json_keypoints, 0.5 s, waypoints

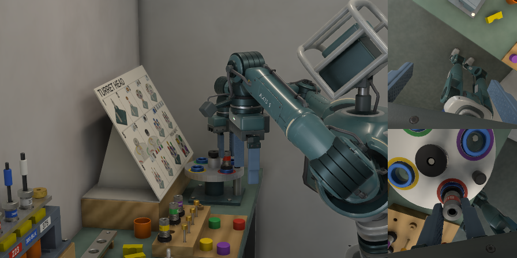R 407 -331 1144, 0 0 -100, -82 -58 0, 26. L 279 320 1293, -1 0 -100, 34 -94 0, 110. Base. Camera 152 1551 1670, 18 -96 -23, -98 -18 -1
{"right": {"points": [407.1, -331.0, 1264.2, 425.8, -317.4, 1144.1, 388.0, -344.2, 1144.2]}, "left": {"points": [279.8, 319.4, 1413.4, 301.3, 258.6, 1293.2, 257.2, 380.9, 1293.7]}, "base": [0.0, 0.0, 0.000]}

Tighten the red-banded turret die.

{"right": {"points": [407.1, -330.9, 1264.1, 432.8, -311.0, 1144.1, 381.1, -350.3, 1144.1]}, "left": {"points": [280.2, 319.2, 1413.3, 301.6, 258.3, 1293.0, 257.5, 380.6, 1293.6]}}
